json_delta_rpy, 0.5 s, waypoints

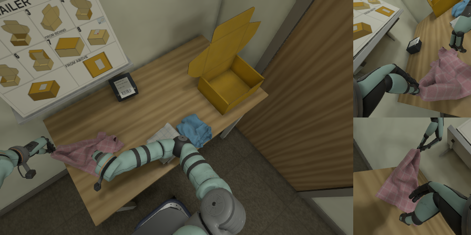R 492 -3 102, 0 0 -100, 97 23 0, 40, tips 13 13 105, 18 65 105, 3 66 106. L 631 131 173, 1 0 -100, -64 77 0, 0, tips 12 -36 106, 18 -43 106, 3 -36 104. Base. Camera 196 -133 897, 32 -28 -91, -60 -80 3

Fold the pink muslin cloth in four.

{"right": {"position": {"x": 6.1, "y": 35.4, "z": -19.9}, "rotation": {"roll": 0.2, "pitch": -0.4, "yaw": -6.7}, "thumb": {"thumb_x": 0.2, "thumb_y": 0.6, "thumb_z": -0.4}, "index": {"index_x": 0.0, "index_y": 0.2, "index_z": 0.0}, "middle": {"middle_x": 0.0, "middle_y": 0.1, "middle_z": 0.0}}, "left": {"position": {"x": 0.0, "y": 0.1, "z": 0.0}, "thumb": {"thumb_x": 2.3, "thumb_y": -18.4, "thumb_z": -6.6}, "index": {"index_x": -1.8, "index_y": 11.6, "index_z": -4.9}, "middle": {"middle_x": 0.5, "middle_y": 3.4, "middle_z": -2.0}}, "base": {"forward": 0.0, "left": 0.1, "turn_left": 0.0}}
